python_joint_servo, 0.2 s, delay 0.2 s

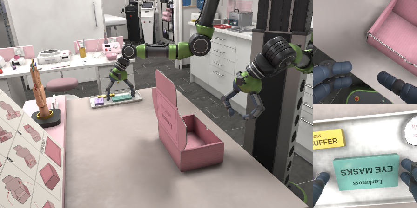R joints 49 8 85 15 -55 156, 428 -584 22, 0 0 -100, -87 49 0, 114, tips 0 -66 146, 12 65 147, -12 65 147. L joints -7 -8 117 37 -80 91, 496 112 127, 43 1 -90, 1 -100 0, 34, tips 0 26 129, 12 -26 130, -12 -25 131. Torso joints 732. Base. Camera 1237 480 527, -65 -65 -39, -69 72 -5
right.servo_j([0.854, 0.143, 1.475, 0.261, -0.966, 2.728])
right.gripper.move(0.114)
right.move_thumb(0.000, -0.066, 0.146)
right.move_index(0.012, 0.065, 0.147)
right.move_middle(-0.012, 0.065, 0.147)
left.servo_j([-0.123, -0.143, 2.037, 0.643, -1.401, 1.594])
left.gripper.move(0.034)
left.move_thumb(0.000, 0.026, 0.129)
left.move_index(0.012, -0.026, 0.130)
left.move_middle(-0.012, -0.025, 0.131)
torso.move(0.732)
base.move(0.000, 0.000, 0.000)

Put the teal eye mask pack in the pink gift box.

right.servo_j([0.854, 0.140, 1.475, 0.261, -0.963, 2.728])
right.gripper.move(0.106)
right.move_thumb(0.000, -0.062, 0.146)
right.move_index(0.012, 0.060, 0.147)
right.move_middle(-0.012, 0.061, 0.147)
left.move_thumb(0.000, 0.025, 0.129)
left.move_middle(-0.012, -0.026, 0.130)
